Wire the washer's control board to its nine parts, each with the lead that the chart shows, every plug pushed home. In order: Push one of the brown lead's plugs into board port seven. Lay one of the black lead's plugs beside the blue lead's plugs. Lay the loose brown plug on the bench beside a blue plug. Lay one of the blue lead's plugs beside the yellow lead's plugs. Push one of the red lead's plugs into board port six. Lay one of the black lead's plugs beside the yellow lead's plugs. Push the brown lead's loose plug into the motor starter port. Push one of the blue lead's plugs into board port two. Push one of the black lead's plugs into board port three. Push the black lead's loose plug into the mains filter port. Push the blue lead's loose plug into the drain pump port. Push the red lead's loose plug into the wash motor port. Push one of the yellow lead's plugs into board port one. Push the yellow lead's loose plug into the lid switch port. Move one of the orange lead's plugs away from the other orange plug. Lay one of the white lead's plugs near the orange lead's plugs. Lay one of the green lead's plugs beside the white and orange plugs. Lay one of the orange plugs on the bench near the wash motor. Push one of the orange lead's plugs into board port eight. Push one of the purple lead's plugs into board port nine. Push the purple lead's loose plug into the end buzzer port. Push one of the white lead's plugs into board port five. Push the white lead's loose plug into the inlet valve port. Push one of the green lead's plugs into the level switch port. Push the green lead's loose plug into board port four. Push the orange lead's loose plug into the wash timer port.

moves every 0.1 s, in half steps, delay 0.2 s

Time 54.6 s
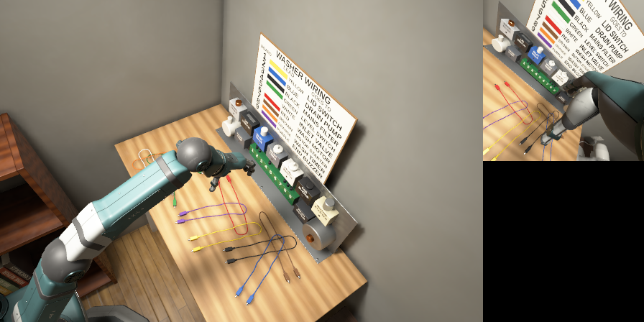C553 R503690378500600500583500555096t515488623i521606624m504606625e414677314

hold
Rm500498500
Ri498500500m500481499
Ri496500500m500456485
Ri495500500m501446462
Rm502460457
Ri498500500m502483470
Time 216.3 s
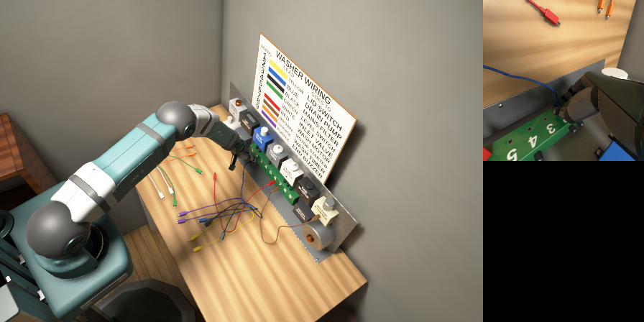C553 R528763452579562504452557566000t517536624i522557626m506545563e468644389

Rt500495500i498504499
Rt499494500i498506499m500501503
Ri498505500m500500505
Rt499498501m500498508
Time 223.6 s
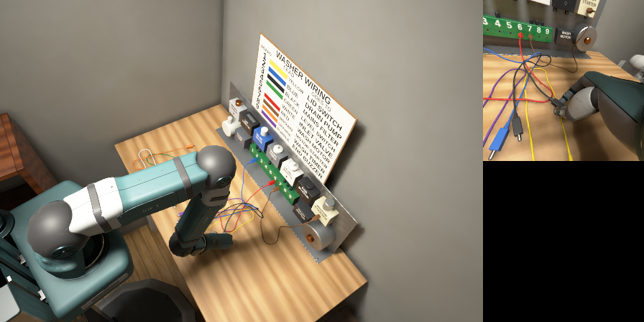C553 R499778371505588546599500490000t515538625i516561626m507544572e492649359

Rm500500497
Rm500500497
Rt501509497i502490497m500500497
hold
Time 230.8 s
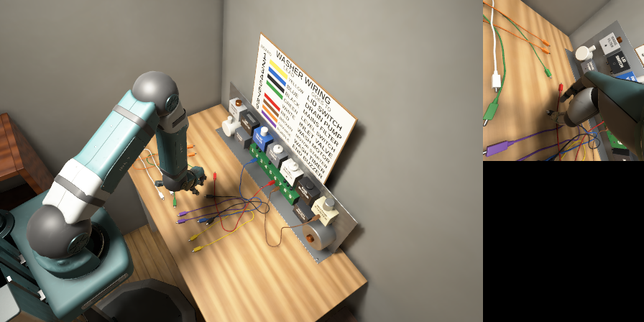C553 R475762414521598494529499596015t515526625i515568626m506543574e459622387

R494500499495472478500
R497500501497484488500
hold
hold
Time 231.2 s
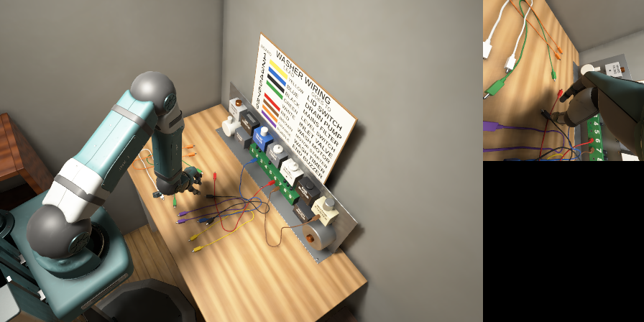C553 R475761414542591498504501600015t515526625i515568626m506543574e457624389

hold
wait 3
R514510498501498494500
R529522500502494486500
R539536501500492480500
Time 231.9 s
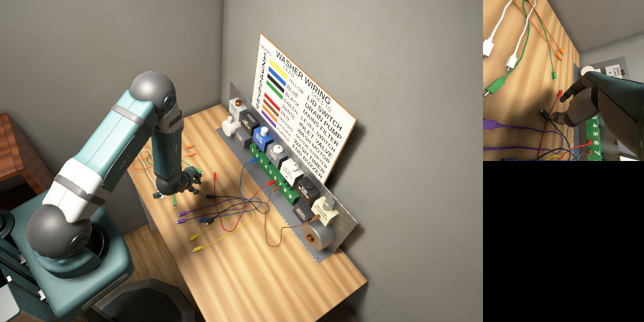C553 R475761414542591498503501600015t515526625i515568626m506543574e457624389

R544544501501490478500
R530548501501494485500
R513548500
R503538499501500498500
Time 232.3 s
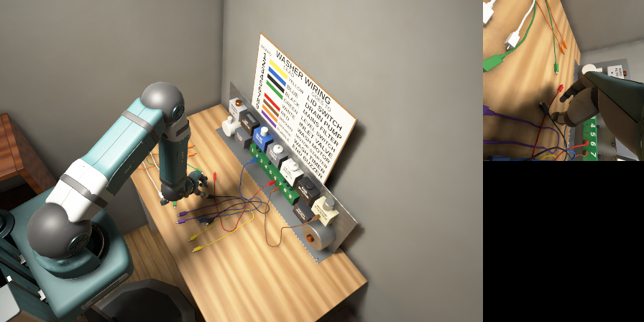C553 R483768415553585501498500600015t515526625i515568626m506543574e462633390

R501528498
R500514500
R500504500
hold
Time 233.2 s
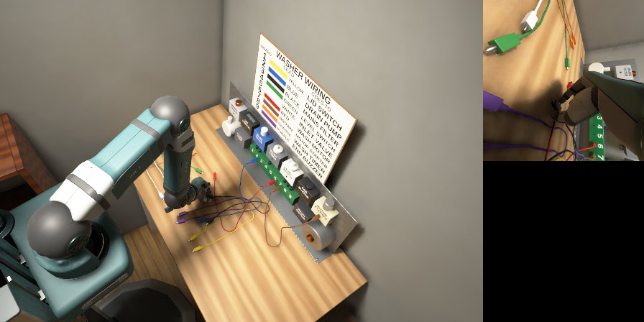C553 R485777415556583502497499600009t515530625i515563626m506543574e464643391

Rt500505500i501493500
Rt500501499i501496499
Rt500506498i501492497m500500499
Rt501513496i502487495m500500497
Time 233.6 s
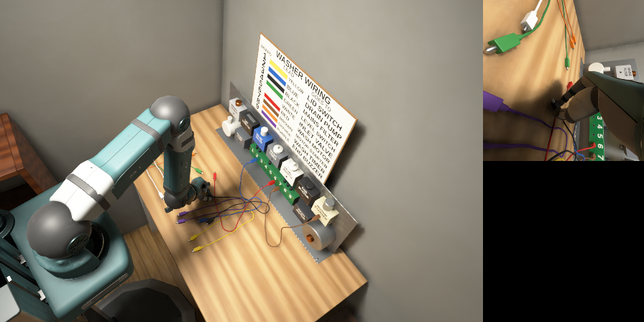C553 R485777415556583502497499600002t515534625i516558627m506543574e464643391

Rt502518494i503484494
Ri503485494m500500497
Ri502484494m500500497
Rm500500497
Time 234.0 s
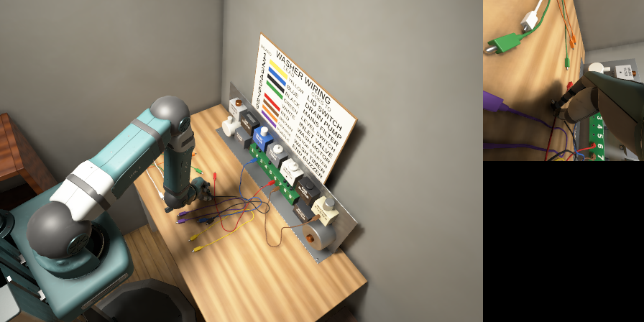C553 R485777415556583502497499600000t515535624i517556626m507544571e464643391

Rm500500497
hold
Rt503516495m500500497
hold
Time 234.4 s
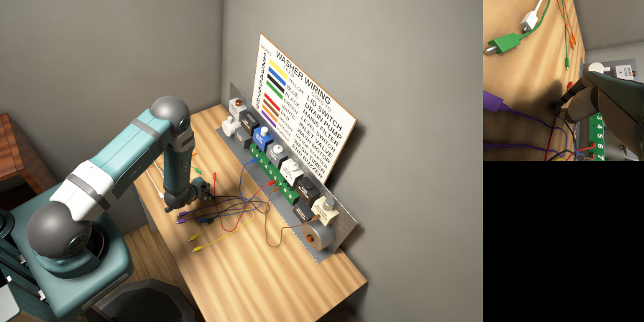C553 R485777415556583502497499600000t514535624i516556626m507544567e464643391

Rt503514495i503485494m500500497
R500500500500504504500t502512496i502488495
R501500503499510511500t503510497i502490496m500501498
R501500503500516520500t502509497i501491497
R501500503502522525500t502508498i501492498
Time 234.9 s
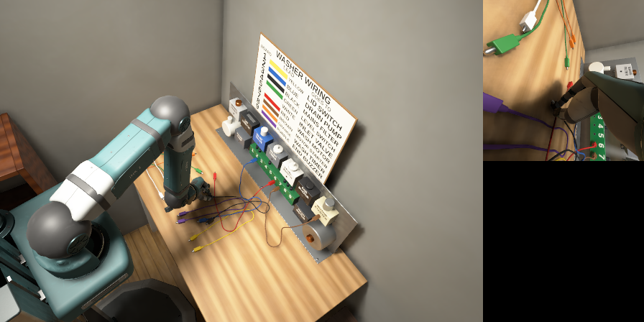C553 R484777415554584501499499600001t515534624i516556626m507544564e464643391

R503498504502526528500i501493498
R502498505503528526500
R500498504505528527500t502507498m500500501
R501498503506528525500i501493498
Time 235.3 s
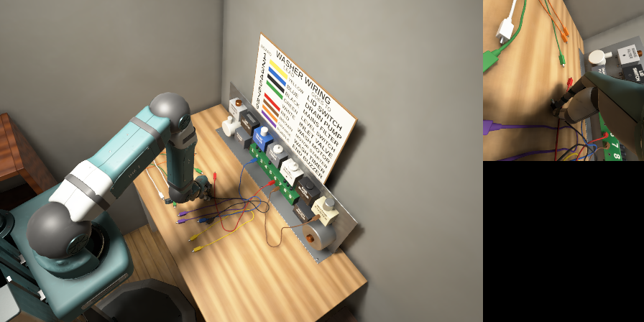C553 R484777415535593494518499598002t515534624i516556626m507545563e464638390

R502498501507528523500m500500502
R502500501508530521500i501494498
R502500501508530521500
R502500501510530520500t501506499
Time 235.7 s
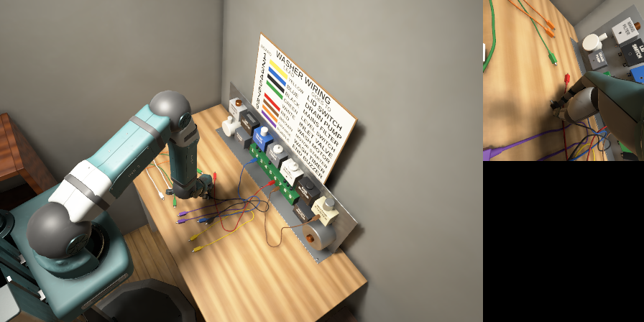C553 R484777416518598493538499592002t515534624i516557626m507545565e465637389

R502500501511530519500
R502500501511530519500m500499501
R502500501512530517500
R500500500514530518500
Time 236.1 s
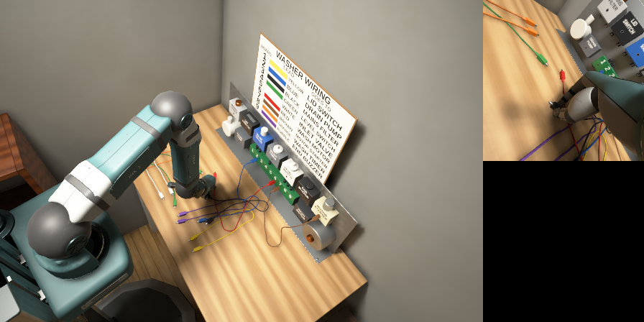C553 R483777416502600499558500582002t515534625i516556626m507544565e466636388

R501502498515530516500
R502502496517530517500
R502502496517530515500
R500502496517530515500
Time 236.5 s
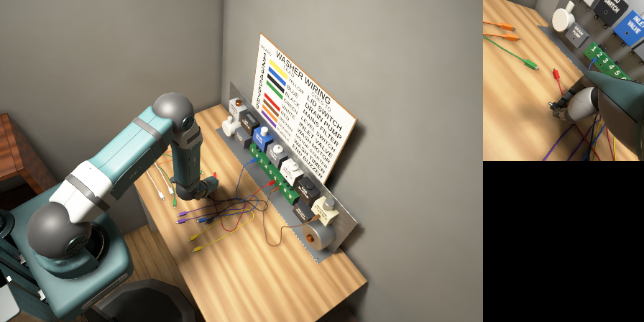C553 R483777416493599508572500569002t515534625i516556626m507544566e467637387

R500502496520530514500
R500502496521530512500
R500502496521528512500
R500502496524528511500
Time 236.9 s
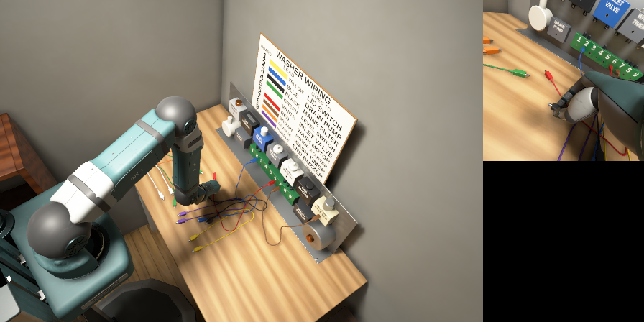C553 R483777416486595526587500549002t515534625i516556626m507544566e468640387

R500504496524526509500
R500504496526526510500
R500504496527526508500
R503504495530524507500
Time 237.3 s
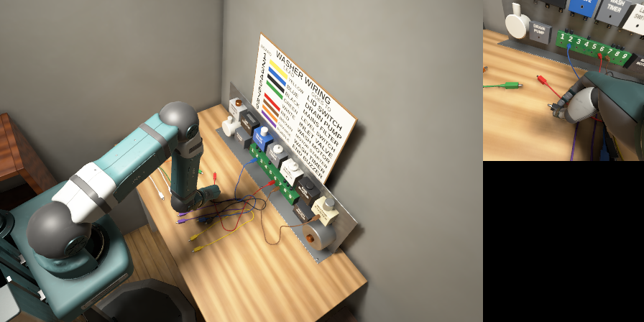C553 R483777416485589543594500533002t515534625i516556626m507544566e469643387

R501506494531522506500
R501506494532520506500
R500506496533520505500
R500506496533518505500
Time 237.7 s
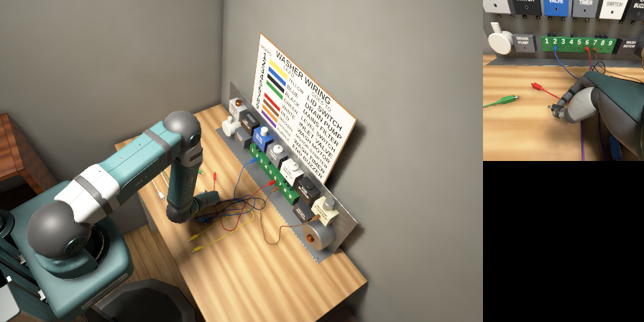C553 R483777416490575565599500515002t515534625i516556626m507544566e471654387

R500506496528512502500
R501508498522508501500t502507498
R501508498
R503506499504502500500
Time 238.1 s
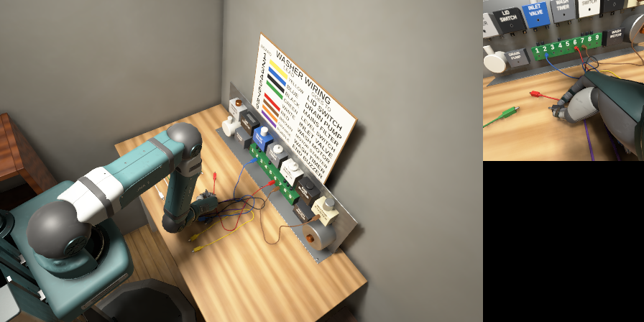C553 R483778416496560580600500505002t515534625i516556626m507544566e471663387

hold
hold
R500502500
hold
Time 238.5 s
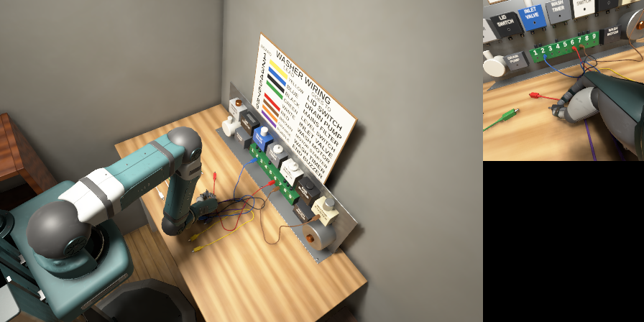C553 R483779416496558581600500504000t517534625i516556626m507544566e471665386

Rt500506498
Rt501513496i502487496m500500501
Rt501521492i504478490m500501500
Rt501525489i505474487m500501498
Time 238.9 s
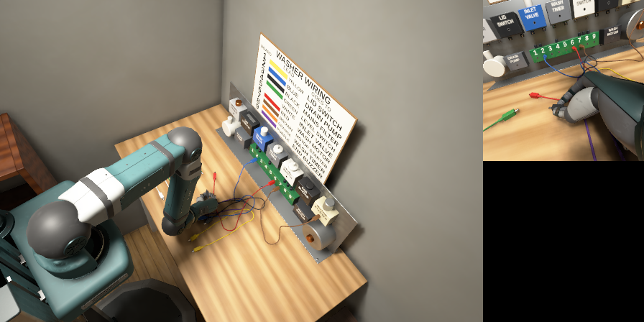C553 R483779416496558581600500504000t517535624i516556626m507544566e471665386

Rt502526489i505473487
R500488500501502503500m500500498
R500470500501504507500m500500498
R505454503506512520500
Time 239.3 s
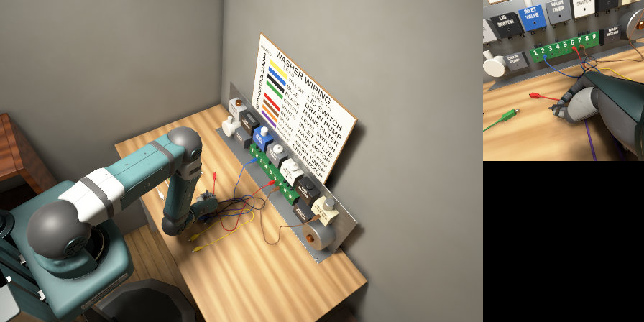C553 R483778416496558581600500504000t516535624i516556626m507545565e471665386

R512450503512522535500
R514446504516528545500
R515444505519532549500
R519444507518536551500
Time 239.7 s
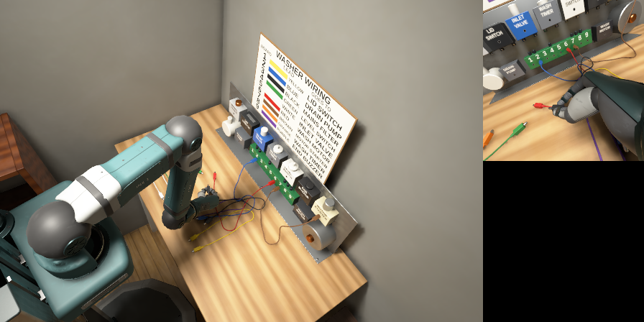C553 R485767417495550586597523492000t516535624i516556626m507545563e471651386

R523448508516538550500
R529454514515538547500
R536460517515540547500
R543464520514542546500
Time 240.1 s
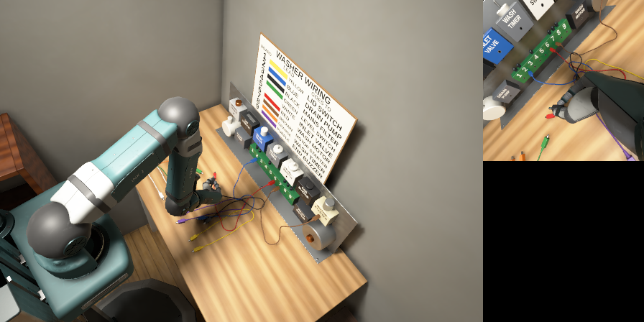C553 R490756419504538592577557473000t516535624i516556626m507545563e470634384

R552468522515544544500
R558474527514546542500
R563480532512546541500
R565494535508536530500
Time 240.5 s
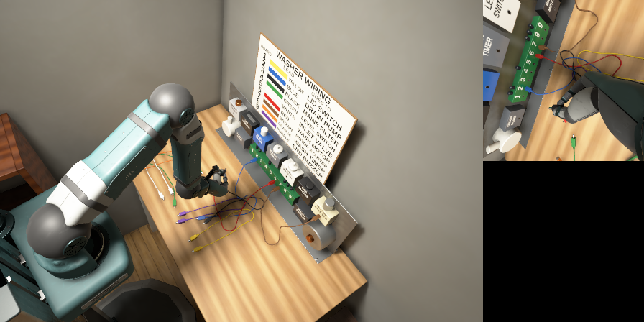C553 R501749424522532592544581461000t516535624i516556626m507545563e468623381

R567512536504526520500
R565526535502516510500
R563534536500508504500
R557538533499504502500
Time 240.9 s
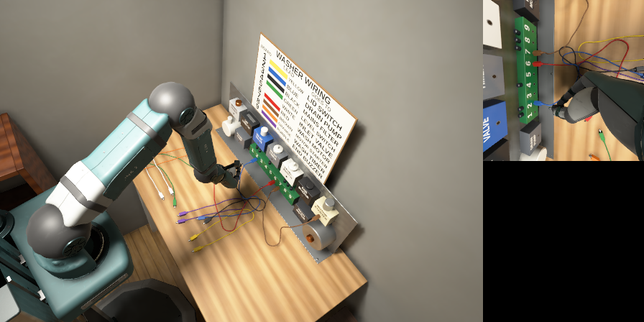C553 R515751431536533587521588458000t516535624i516556626m507545563e470625380

R554540530
R544536523500502500500
R530530516
R518528509
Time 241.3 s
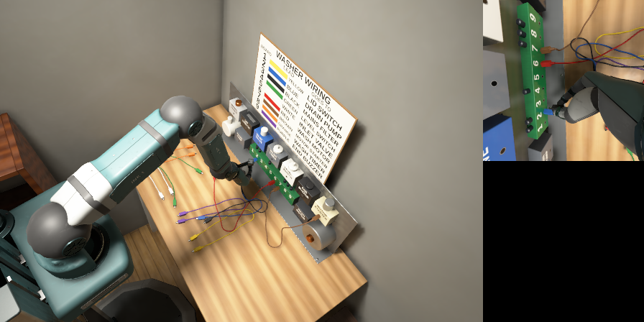C553 R526759438537533586520588457000t516535624i516556626m507545563e473636381

R511526505
R507518503
R503508499500500500500
hold
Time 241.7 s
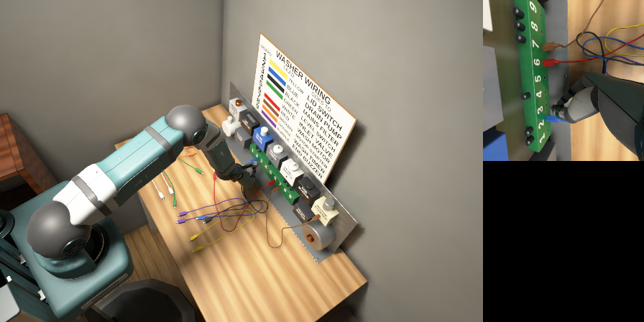C553 R529764440538534586520588457000t516535624i516556626m507545563e474642382

hold
R500500500
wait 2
R504500502499502502500
R505500504500504504500
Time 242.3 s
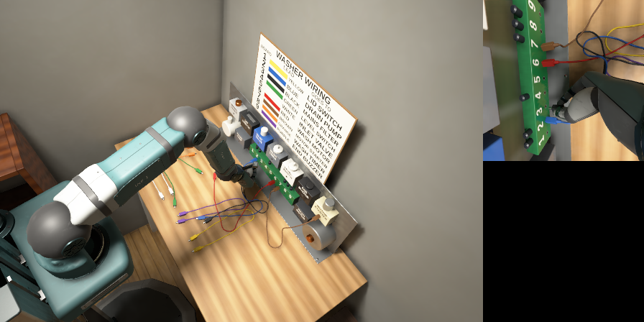C553 R529764440538534586520588457000t516535624i516556626m507545563e475642382

R506500505
R506500505
R507500503
R507500503
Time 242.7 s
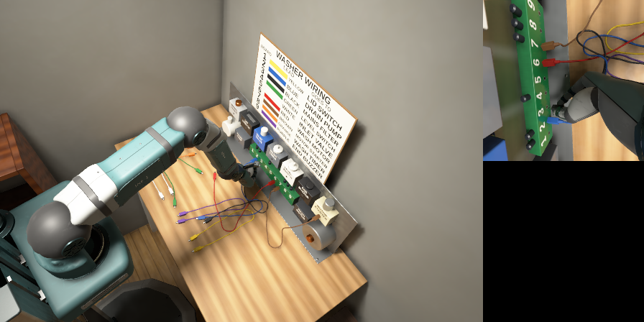C553 R530764441539534586517589457000t516535624i516556626m507545563e475642382

R506498505
R507498508
R510496511
R512496512
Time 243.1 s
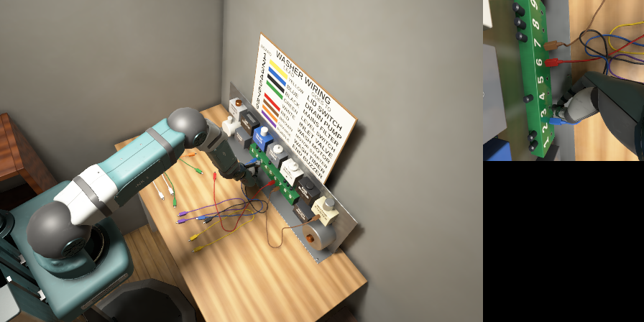C553 R531764441539535585517588456000t516535624i516556626m507545563e475643382

R516494514
R515494516
R517494517
R517494517
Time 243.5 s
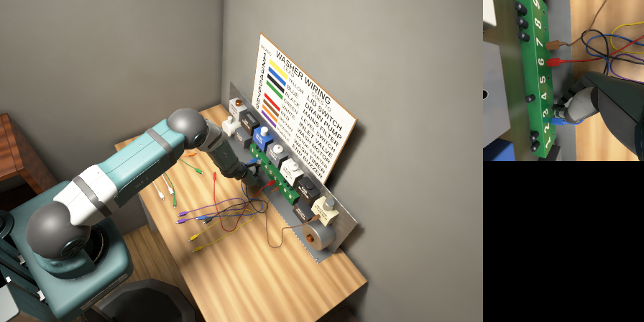C553 R532764442539535585517588456000t515536624i516556626m507545563e475644382

R517494517
hold
hold
hold
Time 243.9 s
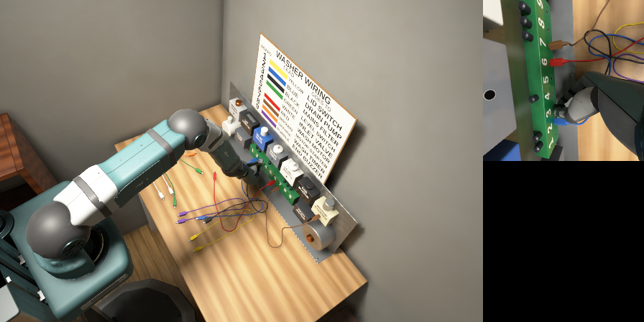C553 R533764442539535585517588456000t515536624i516556626m507545563e475644382

R506498507
R502498501500500500500t503519493i504478491
R502498501t501507498i501492498
Rt500499500i500501500
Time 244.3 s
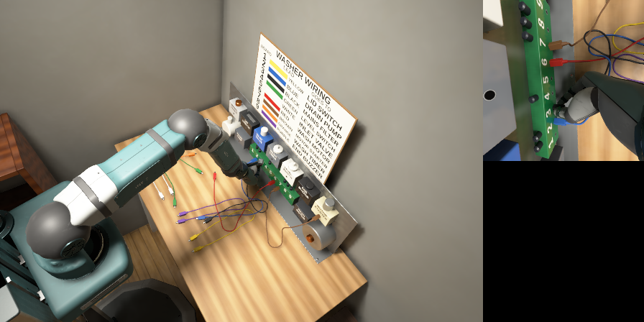C553 R533764442539535585517588456000t515536624i516556626m507545563e475644382

Rt500497500i500503500
R501500503t500495499i500504499
Rt500492500i499508499m500499505
Rt500496500i499507499m500499504
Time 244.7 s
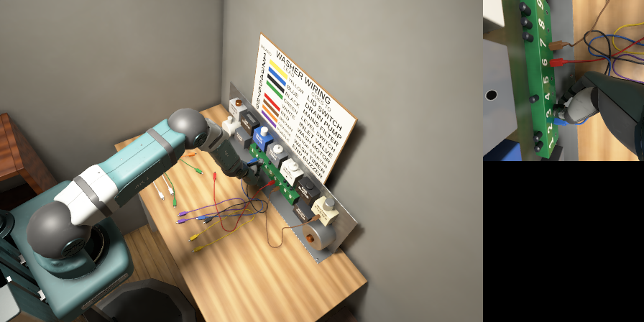C553 R533764442539535585516588456004t515533624i516559626m507545563e475644382

Ri499503500m500499507
R499498497
R489492486i500499500m499501504
R475484473m499500502
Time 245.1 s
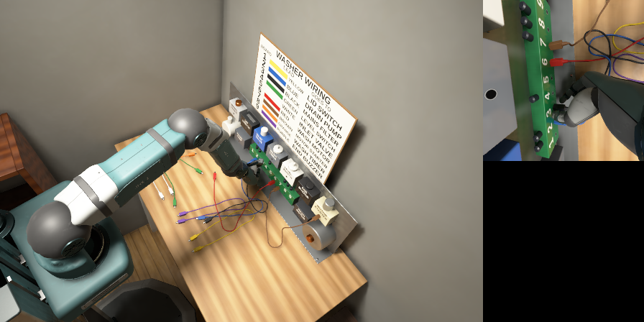C553 R533764442539535585517588456011t515528624i515566626m507543569e475644382

R463478465m500500502
R455470464m500500502
R443458462500498500500m500500502
R430446461500496500500
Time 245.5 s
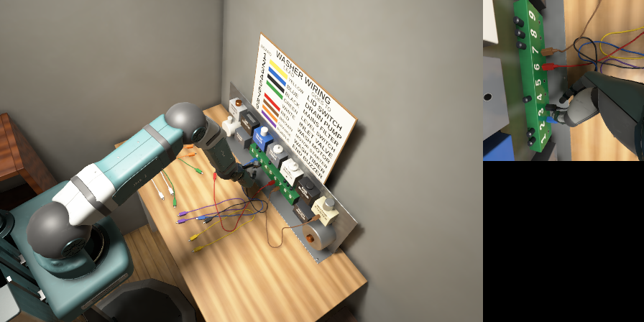C553 R526759436539535585516588456011t515529624i515565626m506543573e474635381

R420440458499490497500m500500501
R420438458497484492500t500497501i500503500
R438448462489470481500
R455462468481456474500t500498500i500502500
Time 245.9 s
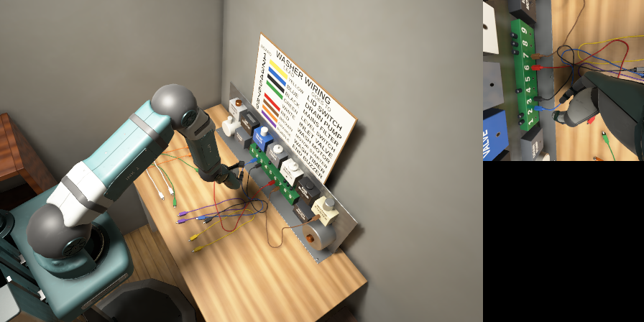C553 R513749428535535587520588456011t515529624i515565625m506543574e470623379

R473474472476450467500
R486482478475450464500
R491484481476450462500
R491484482474450461500
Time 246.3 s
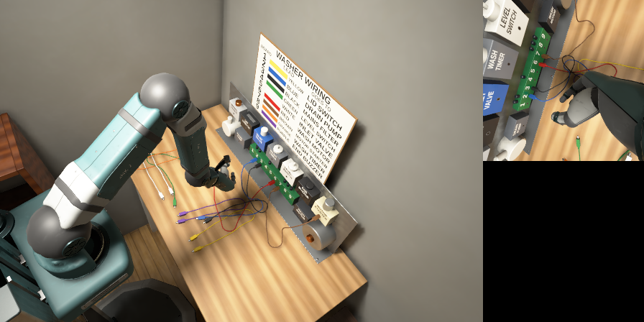C553 R503741420513544589555572457015t515526624i515568626m506543574e467613375

R489484481473450463500
R489484481473452463500
R489484481473452463500
R488484483471452462500
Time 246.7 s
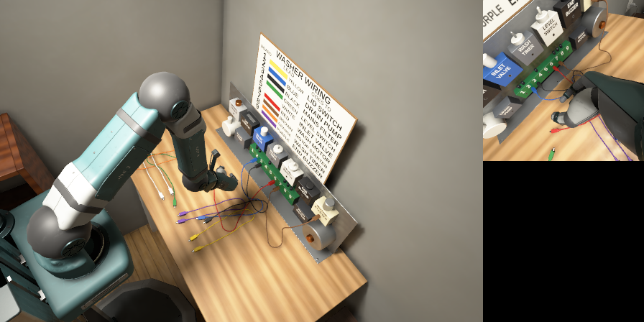C553 R501739416496559580584545471015t515526624i515568626m506543574e467610372

R488484483471452462500
R488486483470452461500
R487486485470452461500
R484486486470452461500
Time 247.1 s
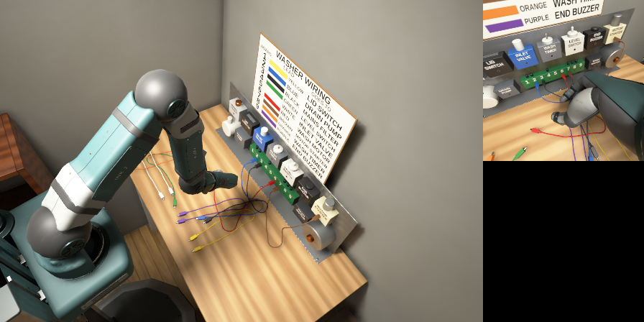C553 R498736411490577563599515497015t515526624i515568626m506543574e466606369

R484486486470454461500
R484486486470454461500
R484486486469454463500
R483486485470454461500
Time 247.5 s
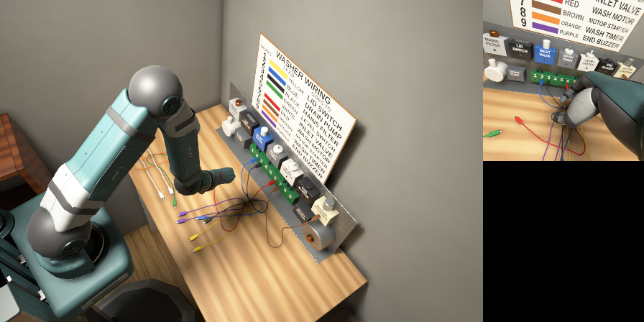C553 R495734407496591541595491530015t515526624i515568626m506543574e464602367

R483488485470454461500
R483488485470456461500
R483488485468456461500
R482490483468456461500
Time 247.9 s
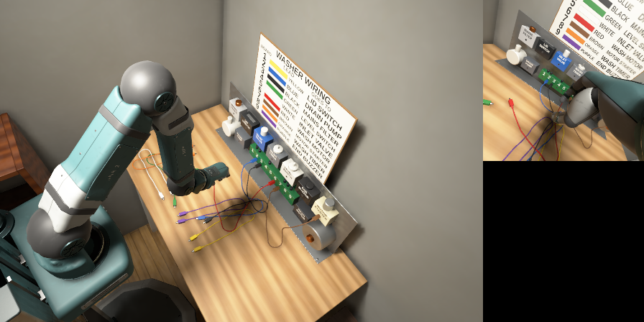C553 R493731404510597523578478558015t515526624i515568626m506543574e462600366

R484490486469456459500
R486490487469456459500
R491492491469458459500
R493494492469458459500
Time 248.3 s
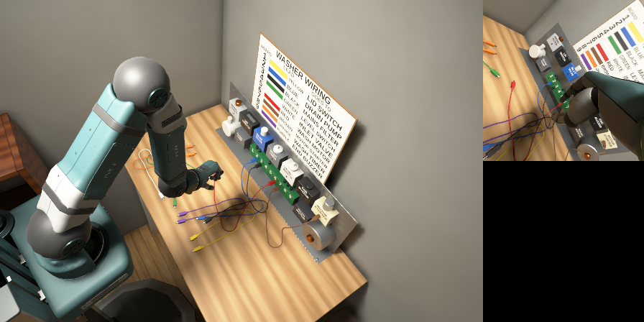C553 R491729399538592507543476587015t515526624i515568626m506543574e459597366

R493496492469458457500
R490502489469460457500
R486520482472464460500
R483538479478472467500
